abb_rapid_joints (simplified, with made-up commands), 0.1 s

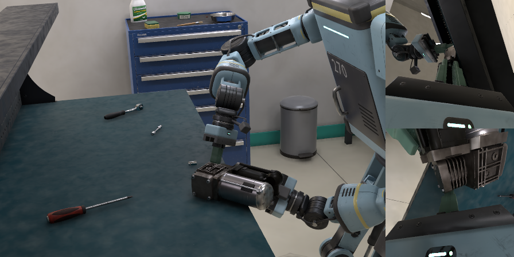R joints 85 32 -93 106 -129 61 -54, 473 -54 38, 30 29 -91, 62 66 42, 0. L joints 8 5 -39 79 16 47 24, 381 -3 8, 84 -40 38, 55 54 -64, 14. Torso joints 467. Base. Camera 712 1391 697, -12 -93 -34, -99 14 -5
T_ROB_R: MoveAbsJ [85.3,31.9,-93.4,106.3,-129.0,60.5,-54.4], v10, fine, tool0;
T_ROB_R: g_MoveTo 0.0;
T_ROB_L: MoveAbsJ [7.9,4.6,-39.4,78.7,16.1,47.1,24.4], v10, fine, tool0;
T_ROB_L: g_MoveTo 13.6;
Set_torso [467.2];
Set_base [0.0,0.0,0.0];

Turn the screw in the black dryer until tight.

T_ROB_R: MoveAbsJ [85.3,31.8,-93.4,106.4,-129.1,60.5,-54.3], v20, fine, tool0;
T_ROB_L: MoveAbsJ [9.6,6.6,-42.9,78.8,21.2,48.0,37.7], v150, fine, tool0;
Set_base [0.1,0.1,0.0];
